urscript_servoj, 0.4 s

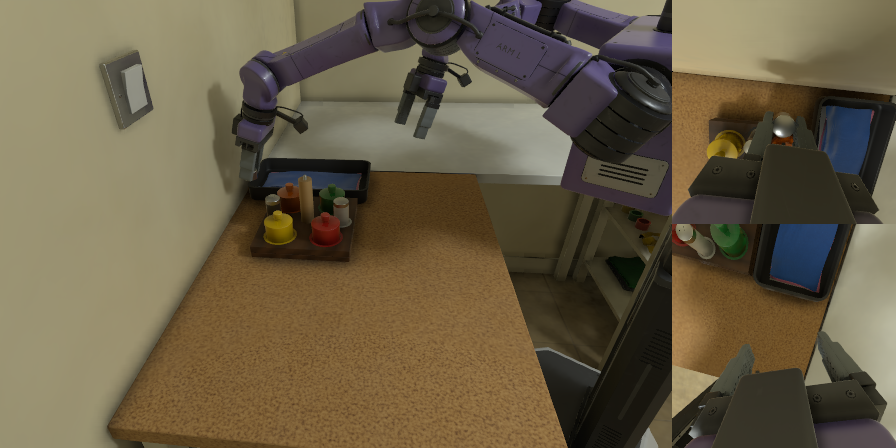R joints 103 19 82 96 -61 -80 43, 495 58 163, 17 26 -95, 84 -55 0, 92. L joints 117 1 -25 53 37 -60 23, 694 397 124, 25 13 -96, 46 -89 0, 31. Torso joints 727. Base. Camera 8 932 532, 54 -64 -55, -78 -63 -3
servoj([1.8024, 0.3318, 1.4313, 1.6729, -1.0679, -1.4015, 0.7474]) # right
rq_move(6) # right
servoj([2.0383, 0.0126, -0.4301, 0.9331, 0.6534, -1.0404, 0.3982]) # left
rq_move(172) # left
set_torso([0.727])
set_base([0.000, 0.000, 0.0000])

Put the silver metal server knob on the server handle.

servoj([1.8028, 0.3327, 1.4313, 1.6745, -1.0688, -1.4010, 0.7481]) # right
servoj([2.3080, -0.0698, -0.4240, 1.2986, 0.6357, -0.9585, 0.3120]) # left
rq_move(199) # left
set_base([0.000, 0.000, -0.0003])
